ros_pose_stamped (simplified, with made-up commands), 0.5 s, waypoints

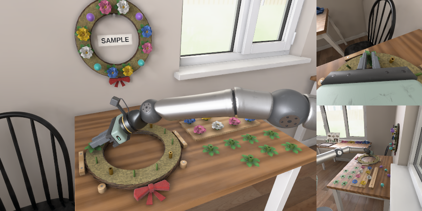R 920 276 52, 75 43 -51, 49 -87 -1, 14. Base. Camera 483 645 454, 42 -79 -45, -88 -47 0
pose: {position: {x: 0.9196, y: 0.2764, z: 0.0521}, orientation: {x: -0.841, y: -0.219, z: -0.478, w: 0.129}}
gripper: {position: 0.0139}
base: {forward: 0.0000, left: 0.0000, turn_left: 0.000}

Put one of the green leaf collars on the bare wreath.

pose: {position: {x: 0.9196, y: 0.2764, z: 0.0401}, orientation: {x: -0.841, y: -0.218, z: -0.478, w: 0.129}}
gripper: {position: 0.0000}
base: {forward: -0.0002, left: -0.0001, turn_left: 0.000}
